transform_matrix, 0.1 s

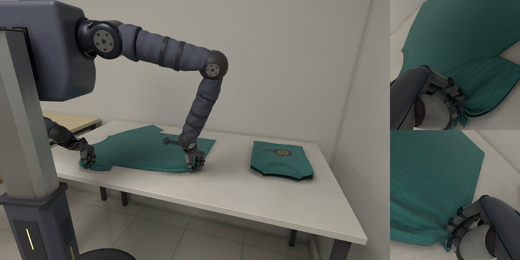R 260 -459 15, 2 0 -100, 98 -20 2, 2, tips 18 42 123, 25 57 125, 5 59 125, -12 54 122, -28 55 109. L 243 46 16, 1 0 -100, -98 20 -1, 0, tips 17 -47 121, 26 -55 125, 4 -53 123, -12 -52 122, -28 -54 109. Base. Camera -639 -564 539, 94 10 -34, 11 -99 1
right matrix: 0.200 0.980 0.018 0.260 0.980 -0.200 -0.001 -0.459 0.003 0.018 -1.000 0.015; gripper: 0.002; thumb: 0.018 0.042 0.123; index: 0.025 0.057 0.125; middle: 0.005 0.059 0.125; ring: -0.012 0.054 0.122; little: -0.028 0.055 0.109
left matrix: -0.197 -0.980 0.013 0.243 -0.980 0.197 -0.005 0.046 0.002 -0.014 -1.000 0.016; gripper: 0.000; thumb: 0.017 -0.047 0.121; index: 0.026 -0.055 0.125; middle: 0.004 -0.053 0.123; ring: -0.012 -0.052 0.122; little: -0.028 -0.054 0.109
base: 0.000 0.000 0.000

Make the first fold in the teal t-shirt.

right matrix: 0.195 0.981 -0.022 0.260 0.981 -0.195 0.000 -0.460 -0.004 -0.022 -1.000 0.019; gripper: 0.000; thumb: 0.020 0.072 0.106; index: 0.020 0.038 0.117; middle: 0.005 0.050 0.121
left matrix: -0.196 -0.981 -0.003 0.245 -0.981 0.196 0.004 0.045 -0.003 0.004 -1.000 0.031; thumb: 0.020 -0.073 0.106; index: 0.020 -0.038 0.117; middle: 0.005 -0.048 0.121; little: -0.028 -0.053 0.109
